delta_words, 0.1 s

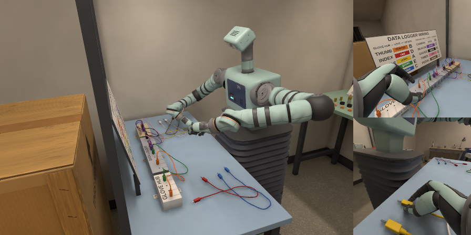R 92 704 1413, 60 76 27, 41 0 -91, 0, tips 14 31 105, 13 51 105, 6 37 56. L 57 477 904, -20 77 60, 98 21 5, 17, tips 13 -19 104, 12 -60 105, 5 -36 63. Base. Camera 1535, -2 40 92, 100 5 0

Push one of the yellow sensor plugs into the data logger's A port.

R up 9 close 1t500509497i502491497m500500498 L right 0 tipaway 0t500500500i500500500m500500500 B500500500
